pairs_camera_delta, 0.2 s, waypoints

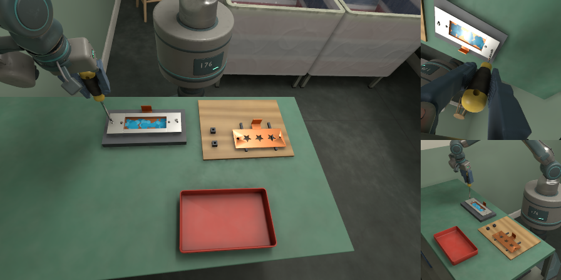R -298 -122 527, -10 26 96, -97 20 -16, 29. Base. Camera 604, 11 -52 -85

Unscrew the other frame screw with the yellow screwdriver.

position x=+1 y=+1 z=+3 rotation rx=-0.2 ry=+0.8 rz=+1.2 grip=-29 | base forward=+0 left=+0 turn_left=+0.0
